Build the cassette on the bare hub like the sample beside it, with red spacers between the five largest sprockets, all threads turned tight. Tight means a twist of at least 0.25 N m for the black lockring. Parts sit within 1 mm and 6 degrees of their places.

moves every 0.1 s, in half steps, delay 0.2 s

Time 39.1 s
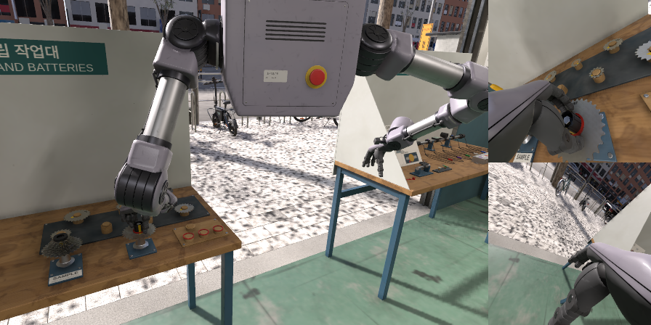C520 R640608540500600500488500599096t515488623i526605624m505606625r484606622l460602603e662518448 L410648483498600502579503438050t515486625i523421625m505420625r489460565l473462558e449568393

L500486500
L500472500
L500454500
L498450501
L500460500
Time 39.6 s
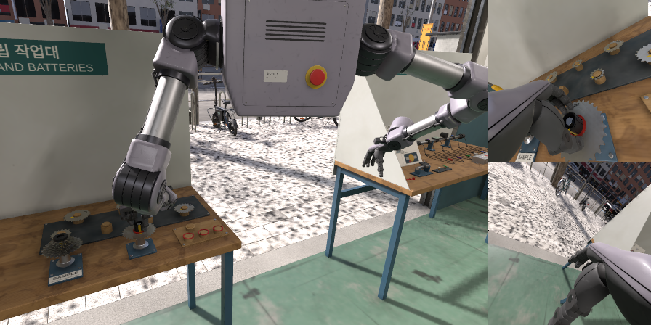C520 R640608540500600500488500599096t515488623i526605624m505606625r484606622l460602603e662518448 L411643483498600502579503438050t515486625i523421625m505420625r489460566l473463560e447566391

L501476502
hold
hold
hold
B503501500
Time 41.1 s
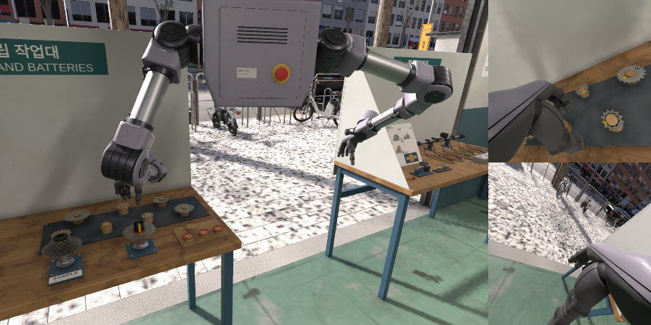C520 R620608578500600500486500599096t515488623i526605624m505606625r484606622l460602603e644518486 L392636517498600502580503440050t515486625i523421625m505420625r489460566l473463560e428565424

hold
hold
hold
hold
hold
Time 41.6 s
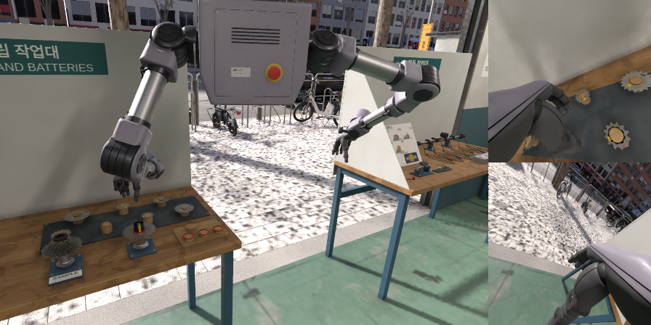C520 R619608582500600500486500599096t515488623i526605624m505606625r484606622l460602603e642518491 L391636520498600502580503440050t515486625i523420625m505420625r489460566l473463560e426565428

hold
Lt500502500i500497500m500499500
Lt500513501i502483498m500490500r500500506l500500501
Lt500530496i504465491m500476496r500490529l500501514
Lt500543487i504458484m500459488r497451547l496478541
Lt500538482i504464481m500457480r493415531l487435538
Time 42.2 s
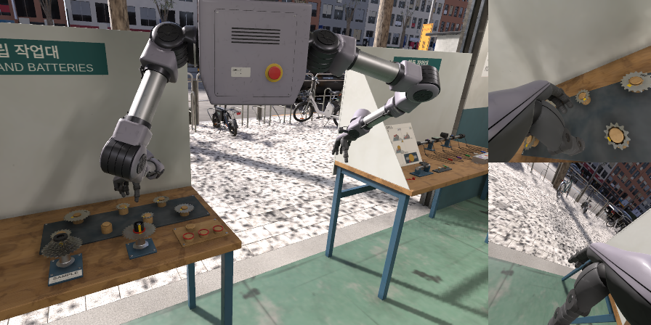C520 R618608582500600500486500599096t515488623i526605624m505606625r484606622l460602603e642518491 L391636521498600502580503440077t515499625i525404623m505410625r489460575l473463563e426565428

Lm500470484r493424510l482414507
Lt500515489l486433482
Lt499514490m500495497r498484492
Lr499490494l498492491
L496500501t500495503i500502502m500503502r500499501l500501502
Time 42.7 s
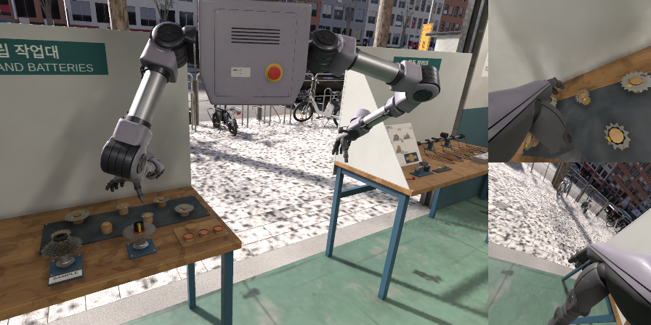C520 R618608582500600500486500599096t515488623i526605624m505606625r484606622l460602603e642518491 L391636521498600502580503440096t515535609i529368604m505367606r482374606l456377585e426565428

L478500501498496501500t500495503i499505505m500506505r500503504
L456500504497492500500l501503504
L429500506494488499500t500498502i499504504m500505504r501505504l501504505
L410500507493486500500i499505504m500505504l501504505
L398498508493486500500t500499500i500501500m500501500
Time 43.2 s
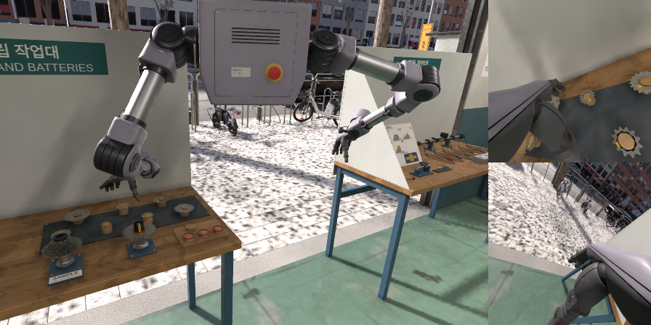C520 R619608582500600500486500599096t515488623i526605624m505606625r484606622l460602603e642518491 L382636521498600499583501444096t515532611i528373609m505373611r482374608l456379587e418563431

L395500508494488502500t500494503i500503502m500502501
L397500507494488502500t500499500i500499500m500499500
L400502507496488501500t500497502i500501501m500501501
L400512507496490501500t499496503i500502501m500502501
L407528507496490501500t499494504i500503502
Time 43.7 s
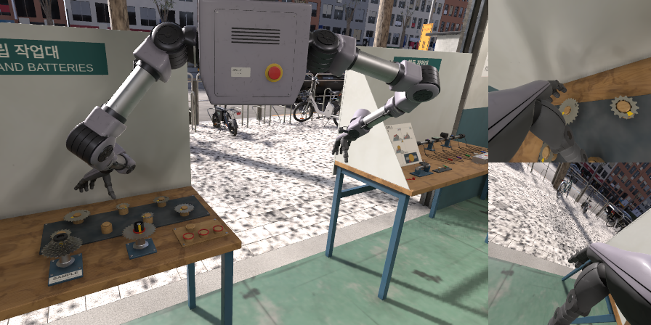C520 R618608582500600500486500599096t515488623i526605624m505606625r484606622l460602603e642518491 L354636523499600494589498454096t515528613i528375611m505375613r482376610l457382591e398557441

L423552505496492501500t500503498i500501501m500500501
L437570505496494501500
L461572503
L480560502
L493550500
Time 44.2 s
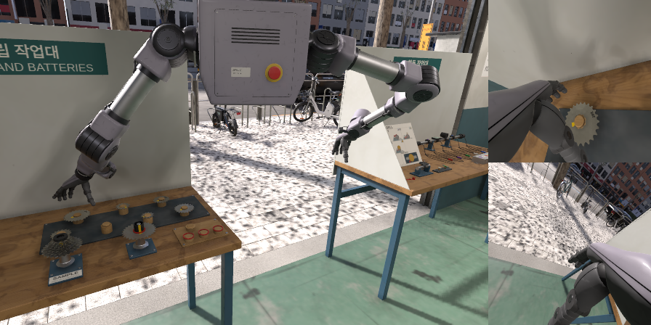C520 R618608582500600500486500599096t515488623i526605624m505606625r484606622l460602603e642518491 L335650525500600490592496460096t515529613i528377613m505376614r482376610l457382591e399564458

L500538500
L503520500
hold
hold
hold
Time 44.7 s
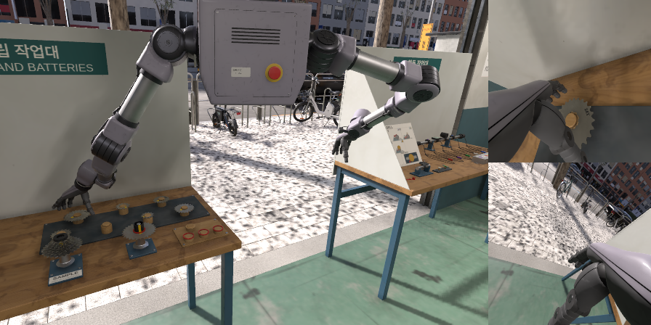C520 R618608582500600500486500599096t515488623i526605624m505606625r484606622l460602603e642518491 L334658525499600490592497460096t515530612i528377613m505376614r482376610l457382591e403568465

hold
L500506500
L502510499
L502514499
L500516500
L499518498
L499516498
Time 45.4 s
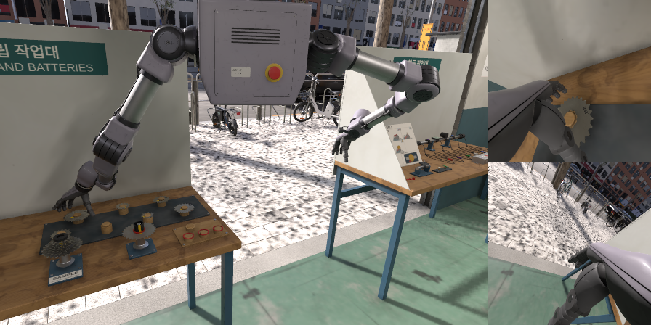C520 R618608582500600500486500599096t515488623i526605624m505606625r484606622l460602603e642518491 L334660524499600490592497460096t515530612i528377613m505376614r482376610l457382591e404569467

L500516497
L502514499
L502510499
hold
hold
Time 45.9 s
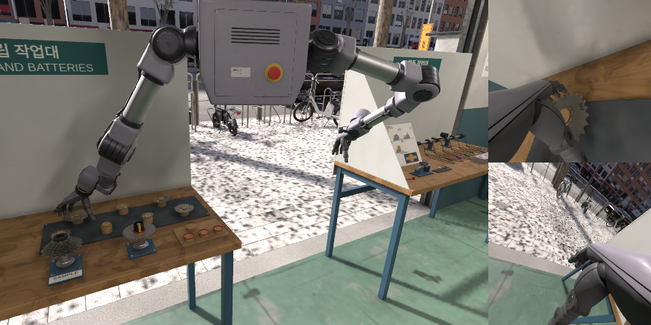C520 R618608582500600500486500599096t515488623i526605624m505606625r484606622l460602603e642518491 L334664524500600490592496460096t515530612i528377613m505376614r482376610l457382591e405570471

Lt500500502i500501501m500502502r500501501l500502502
Lt500495504i499504503m500506504r501505504l501505505
Lt500491505i499508506m500509506r501508506l502508507
Lt500489506i499510507m500511507r501510507l502509507
Li499511507m500511507r501511507l502510507
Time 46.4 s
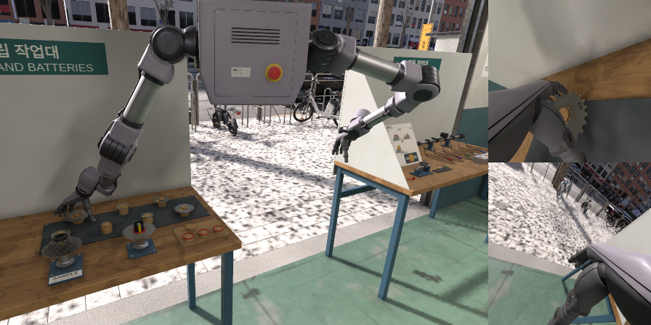C520 R618608582500600500486500599096t515488623i526605624m505606625r484606622l460602603e642518491 L334664524499600490592497460096t515526616i527381616m505381618r483380613l458387595e405570471

Li499511507m500511506r501511506l502509506
Lt500497501i500498499m500511503r501511504l502509506
Lt500498500m500512501r501511502l502508505
Lt500496502m500512500r501511500l502507504
Lt500495502m500499500r500505500l501502501
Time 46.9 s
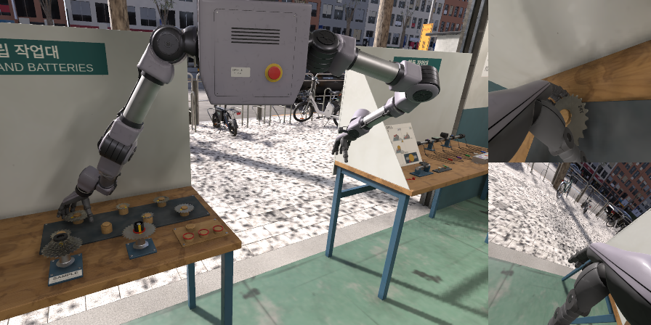C520 R618608582500600500486500599096t515488623i526605624m505606625r484606622l460602603e642518491 L334664524499600490592497460096t516516621i527387620m505397625r484397622l461401605e405570471

Lt499493503m500498501r500498500l501503501
Lt499490502
Lt500490501l500501501
Lm500501500l500501501
Lt500495500m500501500
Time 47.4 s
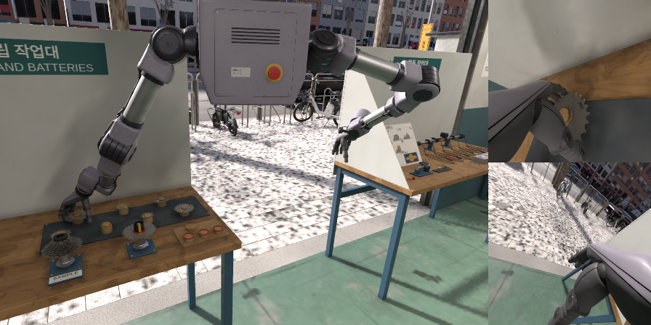C520 R618608582500600500486500599096t515488623i526605624m505606625r484606622l460602603e642518491 L334664524499600490592497460096t515505624i527385619m505395625r484398622l462406607e405570471

Lt500496501i500504502m500502500r500498500l499494497
Lt500489502i499508503m500505501
Lt501480502i499512504m500507501r500499500
Lt501480501i499511503m500508501r500502501
Lt501480500i500510504m500508501r500504501
Lt501481500i500509503m500509501r500503501
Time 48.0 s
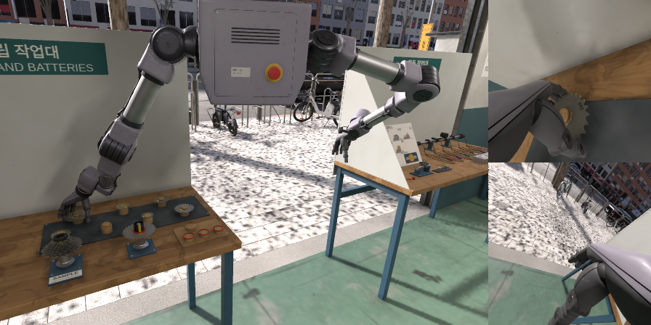C520 R618608582500600500486500599096t515488623i526605624m505606625r484606622l460602603e642518491 L334664524499600490592497460088t515497626i526390621m505396625r484397622l461400604e405570471

hold
Li500511503
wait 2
L497500500i500508503m500508501r500501500
L497498500
L498494501
L498492501
L498494501
hold
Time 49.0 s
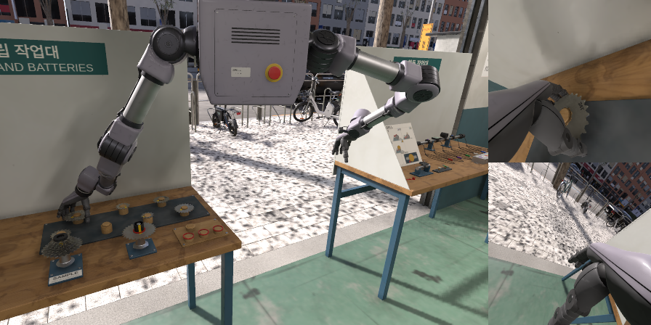C520 R618608582500600500486500599096t515488623i526605624m505606625r484606622l460602603e642518491 L334663524499600490592497460087t515496626i526391621m505396625r484398622l461400604e405570470

hold
hold
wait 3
L500478500
L503454498500498500500
L511428492500494500500
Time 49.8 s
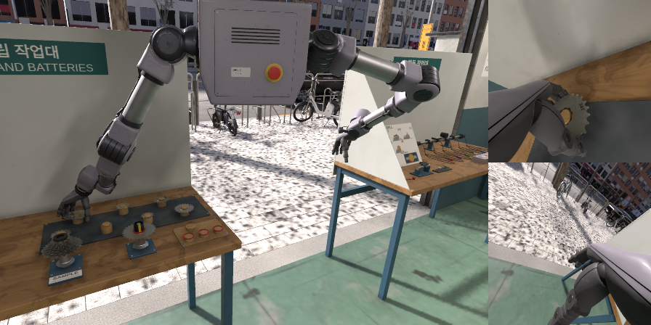C520 R619608582500600500486500599096t515488623i526605624m505606625r484606622l460602603e642518491 L334661524500600490592497460087t515496626i526391621m505396625r484398622l461400604e404569468

L525412487502490499500
L541412478502486499500
L558420471502482499500
L577444463502476499500
L588466455502470499500i500508503r500502500
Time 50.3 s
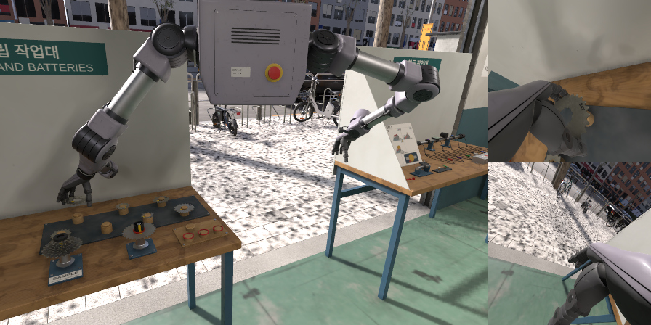C520 R618608582500600500486500599096t515488623i526605624m505606625r484606622l460602603e642518491 L342640520500600491595497470087t515496626i526391621m505396625r484398622l461400604e396559447

L594486453503468498500i500508503
L596496452503468498500i501508503
L594502453502468499500i501508503r499500500
L597502451502466499500i501508503r499500500
L597502451503468500500i501508503r499500500
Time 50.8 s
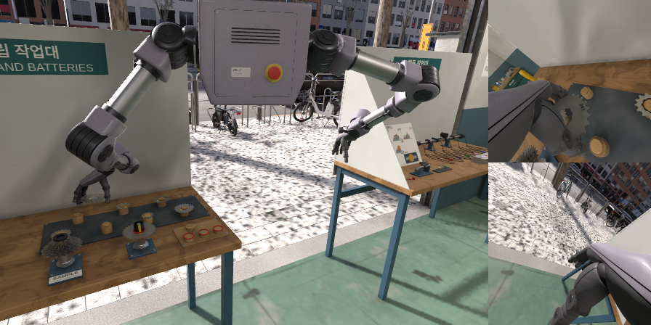C520 R618608582500600500486500599096t515488623i526605624m505606625r484606622l460602603e642518491 L366636507502600494600497498088t515496626i526390622m505397625r484399622l461400604e407559433

L593502452503468500500i501508503r499501500
L593500454502468499500i501508503r499501500
L585500457502468499500i501508502r499501500
L582500460503466500500i501508502r499500500
L578502462503464500500i501508502r499500500
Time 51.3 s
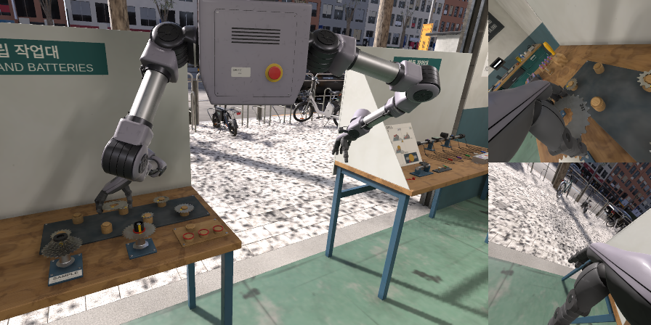C520 R618608582500600500486500599096t515488623i526605624m505606625r484606622l460602603e642518491 L391636495503600498596497528088t515496626i526390622m505396625r484398621l461400604e433565426

L578506462501464502500i501507503r499500500
L571514465501466502500i501507503r499501501
L550526474503476500500i501507503m500509502r499501501
L532536483502484499500i501508502r499502501
L514538492i501508502r499503501
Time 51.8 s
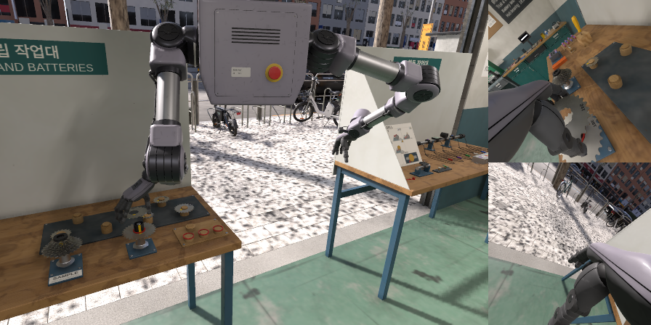C520 R619608582500600500486500599096t515488623i526605624m505606625r484606622l460602603e642518491 L410639486502600501584498555088t515496626i526390622m505396625r484398622l461400604e456566425

L506532498500498500500i501507502r499502500
L502518499i501506502r499502500
L500506500i501506502r499501500
Li501507502r499501500
Li501506502r499501500
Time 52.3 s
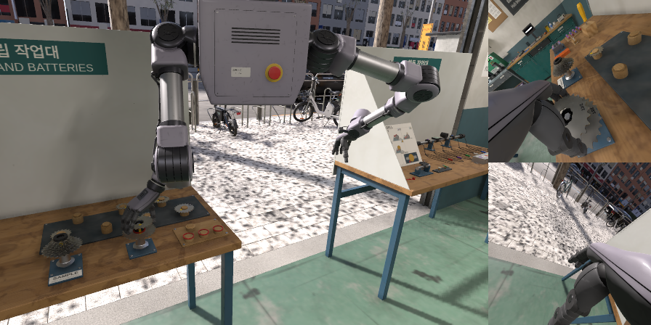C520 R618608582500600500486500599096t515488623i526605624m505606625r484606622l460602603e642518491 L412646485502600502582498558088t515496626i526390621m505396625r484399622l461400604e458567427

Li501506502r499501500
Li501506502r499501500
Li501506502r499501500
Li501506502r499500500
Li501506502r499500500
L500500500502500503500i501506502r499500501
L500500500507500507500i501506502r499501501
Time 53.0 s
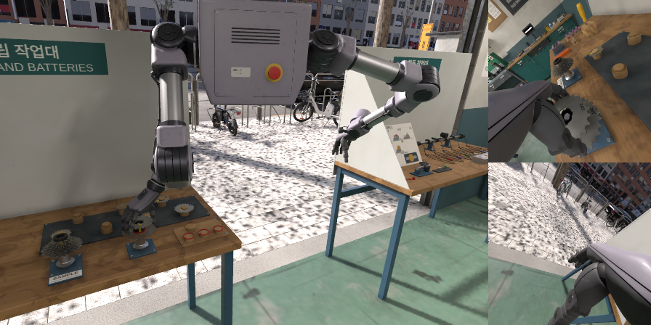C520 R618608582500600500486500599096t515488623i526605624m505606625r484606622l460602603e642518491 L412646485502600502582497558087t515496626i526390621m505396625r484398622l461400604e458567427

Li501506502r499503501
Li501506502r499503501
Li502506502r499502500
Li502506502r499502500
Li502506502r499502500
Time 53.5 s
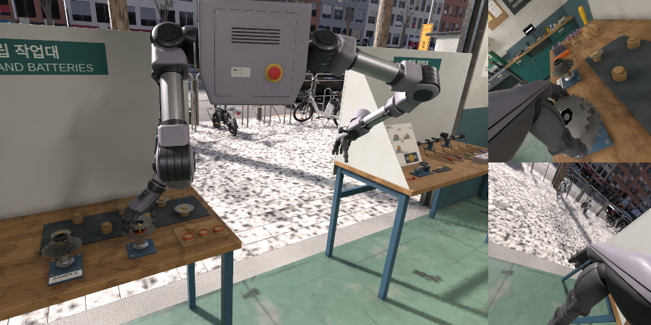C520 R618608582500600500486500599096t515488623i526605624m505606625r484606622l460602603e642518491 L412646485499600505582498558087t515496626i526391621m505396625r484398622l461400604e459566426

Li502506502r499502500
L498502501i502506502r499501500
L500504500i502506502r499501500
L500504500i502506502r499500500
Li502506502r499501500
Li502506502r499501501
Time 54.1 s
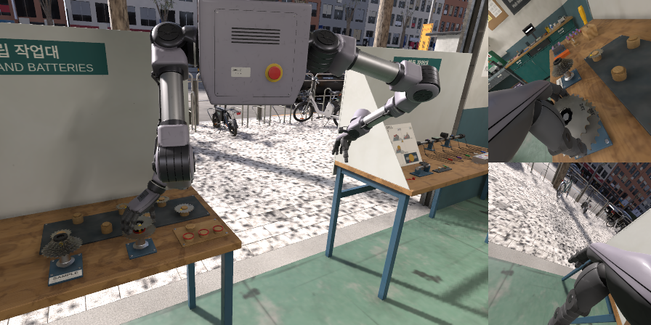C520 R618608582500600500486500599096t515488623i526605624m505606625r484606622l460602603e642518491 L412646485499600505582498558087t515496626i526390621m505396625r484399622l461400604e459566426

Li502506502r499501501
Li502506502r499501501
Li502506502r499503501
Li502505502r499502500
Li502505502r499502500
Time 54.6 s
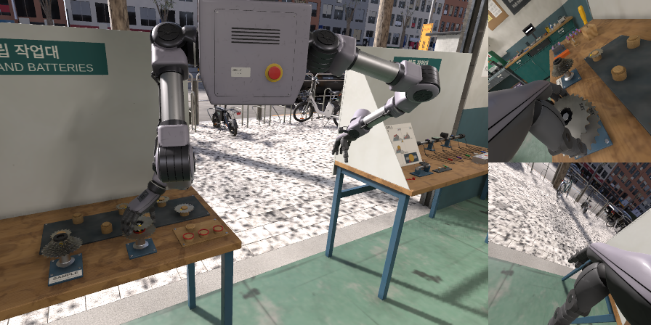C520 R618608582500600500486500599096t515488623i526605624m505606625r484606622l460602603e642518491 L412646485499600505582498558087t515496626i526390621m505396625r484398622l461400604e459566426

Li502506502r499502500
L500498500i502506502r499502500
L500496500i502506502r499502501
L500496500t500482500i502506502r499502500
Li502506502r499502500
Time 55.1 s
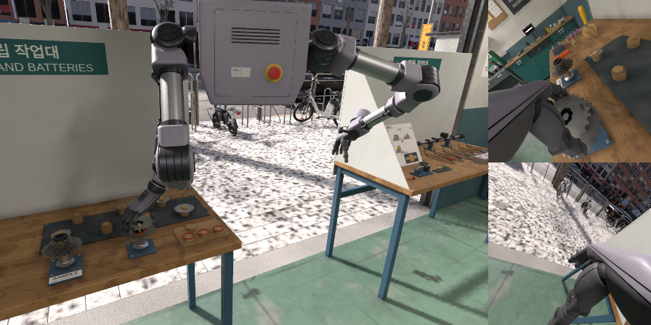C520 R618608582500600500486500599096t515488623i526605624m505606625r484606622l460602603e642518491 L412646485499600505582498558087t515496626i526390621m505396625r484399622l461400604e459566426

L500498500i502506502r499502500
Li502505502r498500500
Li502505502r498500500
Li502505502r498500501
Li502506502r498502501
Li502506502r499503501
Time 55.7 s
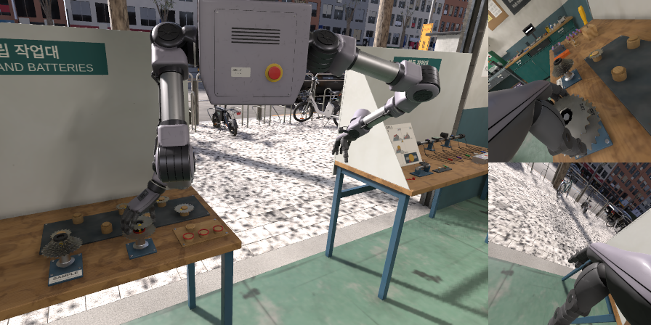C520 R618608582500600500486500599096t515488623i526605624m505606625r484606622l460602603e642518491 L412646485499600505582498558088t515496626i526390621m505396625r484398622l461400604e459566426

L500502500i502506502r499503501
Li502506502r498503501
L498502501i502505502r498502500
L498502501i502505502r498502500
L500502500i502505502r498502500
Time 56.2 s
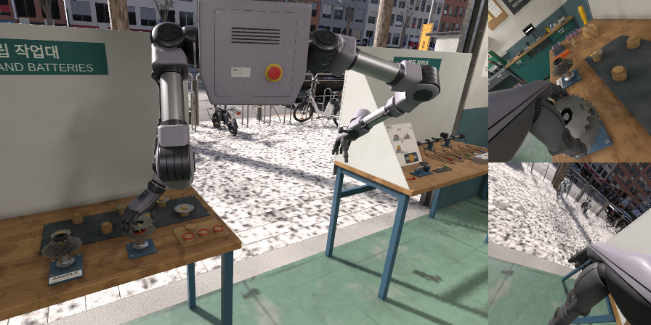C520 R618608582500600500486500599096t515488623i526605624m505606625r484606622l460602603e642518491 L412646485499600505582498558088t515496626i526390621m505396625r484398622l461400604e459566426

L500502500i502506502r498503501
L500502500i502506502r498503501
Li503506502r498503501
L500502500i503505502r498502500
Li503505502r498502500
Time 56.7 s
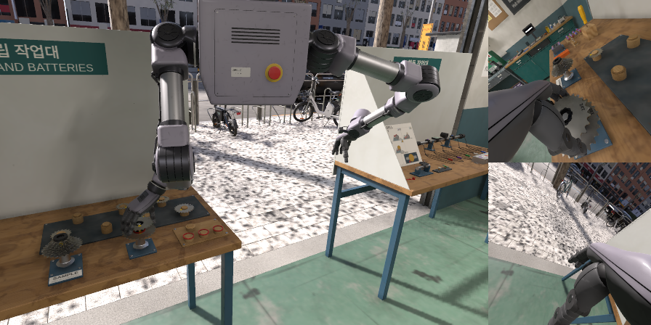C520 R618608582500600500486500599096t515488623i526605624m505606625r484606622l460602603e642518491 L412647485499600505582498557088t515496626i526390621m505396625r484399622l461400604e459566427

L500502500t501482500i503505502r498502500
Li503506502r498502501
Li503506502r498501501
L500500500i503506502m499510501r498502501
Li503505502r498502500
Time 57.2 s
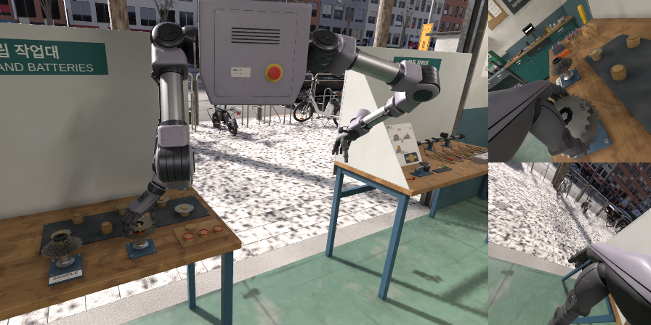C520 R618608582500600500486500599096t515488623i526605624m505606625r484606622l460602603e642518491 L412647485499600505582498557088t515496626i526390621m505396625r484398622l461400604e459567427

Li503505502r498502500
L500500500i503505502r498502500
Li503506502r498503501
Li503506502r498503501
Li503506502r498503501
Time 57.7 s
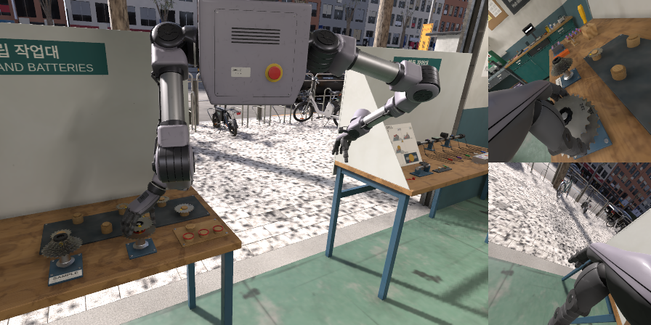C520 R618608582500600500486500599096t515488623i526605624m505606625r484606622l460602603e642518491 L412647485499600505582498557088t515496626i527389621m505396625r484398622l461400604e459567427

L500500500t500490500i502503501m500506501r499501500
Lt500499500i501500500m500501500r500500499
Lt500501500i500499500m500499500r500499500
Li500499499r500499500l500499499
Li500499499m500499500r500498500l500498499
Lt500500501i500499499l499498498
